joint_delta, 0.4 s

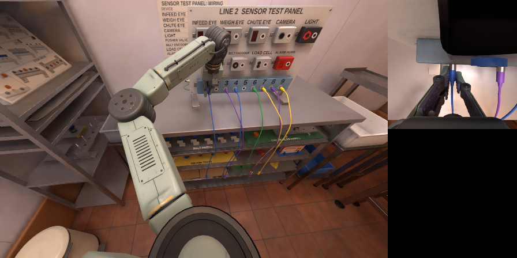R joints -46 104 73 83 -87 -98 -54, 840 47 985, 30 9 -95, 27 -96 -1, 13. Torso joints 582. Base. Head 10 45. Camera 235 14 1314, 70 12 -71, 17 -99 0

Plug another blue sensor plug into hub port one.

R491499494519506504489487 B500500500 E500500
